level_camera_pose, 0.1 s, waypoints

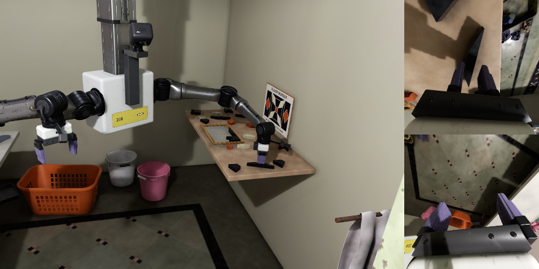R -448 506 973, 0 100 0, -69 0 -73, 94. L 357 772 1540, 0 100 -1, -16 -1 -99, 30. Base. Camera 1636, 2 39 92, 100 -6 0
R388626493500600500431500427094 L589693635500600499484499401030 B500500500

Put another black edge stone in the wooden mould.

L589694635500600499483499401030
